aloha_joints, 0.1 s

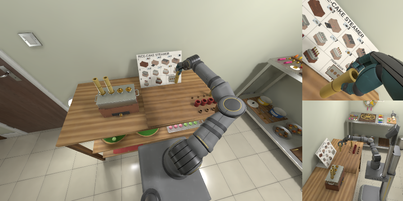R joints 70 68 89 78 -82 49 20, 621 -200 228, 16 -2 -99, 98 -10 16, 23, tips 12 20 105, 21 56 106, 6 57 105. Torso joints 565. Base. Camera 14 143 710, 61 -13 -79, -20 -98 0
[1.222, 1.179, 1.548, 1.370, -1.431, 0.850, 0.346, 0.29, 0.012, 0.020, 0.105, 0.021, 0.056, 0.106, 0.006, 0.057, 0.105, 0.565, 0.000, 0.000, 0.000]

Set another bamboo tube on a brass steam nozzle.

[1.129, 1.156, 1.593, 1.374, -1.401, 0.890, 0.330, 0.10, 0.013, 0.028, 0.103, 0.020, 0.051, 0.105, 0.006, 0.054, 0.104, 0.565, 0.000, 0.000, 0.000]
